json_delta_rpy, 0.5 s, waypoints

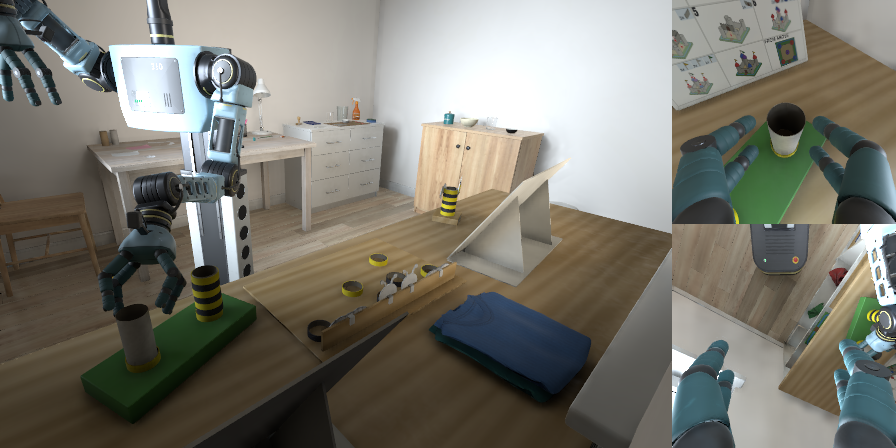R 474 29 426, 0 0 -100, 0 100 0, 112, tips 19 -66 131, 19 66 131, -19 66 131, -19 -66 131. L 606 381 130, 70 36 -61, 46 -89 1, 58, tips 19 37 131, 19 -37 131, -19 -37 131, -19 37 131. Base. Camera 959 823 478, -88 -28 -39, -32 95 3

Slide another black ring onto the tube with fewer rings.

{"right": {"position": {"x": 0.2, "y": -0.2, "z": 0.0}, "rotation": {"roll": 0.1, "pitch": -0.1, "yaw": 0.0}}, "left": {"position": {"x": -62.4, "y": 71.7, "z": 35.3}, "rotation": {"roll": 0.2, "pitch": 0.2, "yaw": 9.4}, "grip": 0.53, "thumb": {"thumb_x": 0.0, "thumb_y": 0.2, "thumb_z": 0.0}, "index": {"index_x": 0.0, "index_y": -0.4, "index_z": 0.0}, "ring": {"ring_x": 0.0, "ring_y": 0.4, "ring_z": 0.0}}}
